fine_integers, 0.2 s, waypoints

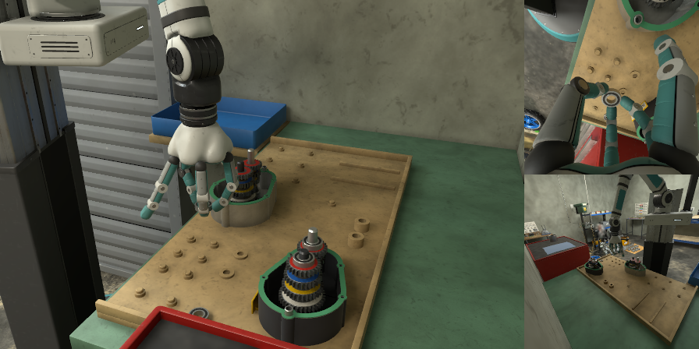R 379 -283 126, 0 0 -100, 71 -70 0, 28, tips 0 -21 146, 91 -29 144, 13 17 146, -13 19 146, -96 -31 143. Base. Camera 527 -1002 527, -6 90 -43, 100 6 0
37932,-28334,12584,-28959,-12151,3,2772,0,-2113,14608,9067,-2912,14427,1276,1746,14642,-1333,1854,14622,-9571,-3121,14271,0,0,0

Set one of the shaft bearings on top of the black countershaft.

39160,-23880,14600,-28898,-12264,5,1272,0,-1543,14334,8954,-2946,14481,895,1257,14360,-1044,1535,14439,-10057,-3326,13889,-2,-14,1
